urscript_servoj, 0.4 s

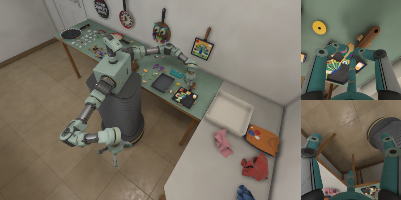R joints 149 93 -123 107 -148 153 25, 312 -539 204, 0 0 -100, -31 95 0, 142, tips 0 -82 147, 71 41 147, -71 41 147. L joints 93 40 -97 70 -125 100 54, 624 334 79, 10 9 -99, 58 80 14, 29, tips 0 16 143, 24 -8 146, -24 -8 146. Torso joints 320. Base. Camera 551 -760 1128, -16 58 -80, 94 33 5
servoj([2.5936, 1.6172, -2.1503, 1.8756, -2.5893, 2.6664, 0.4281]) # right
rq_move(0) # right
set_thumb([0.000, -0.082, 0.147]) # right
set_index([0.071, 0.041, 0.147]) # right
set_middle([-0.071, 0.041, 0.147]) # right
servoj([1.6203, 0.6901, -1.6997, 1.2221, -2.1733, 1.7395, 0.9457]) # left
rq_move(204) # left
set_thumb([0.000, 0.016, 0.143]) # left
set_index([0.024, -0.008, 0.146]) # left
set_middle([-0.024, -0.008, 0.146]) # left
set_torso([0.320])
set_base([0.000, 0.000, 0.0000])

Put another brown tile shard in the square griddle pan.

servoj([2.5940, 1.6177, -2.1491, 1.8774, -2.5906, 2.6688, 0.4278]) # right
servoj([1.5915, 0.4865, -1.6988, 1.1378, -2.1577, 1.5676, 0.5773]) # left
rq_move(230) # left
set_thumb([0.000, 0.016, 0.142]) # left
set_index([0.010, -0.006, 0.140]) # left
set_middle([-0.010, -0.006, 0.140]) # left
set_base([0.000, 0.000, -0.0001])
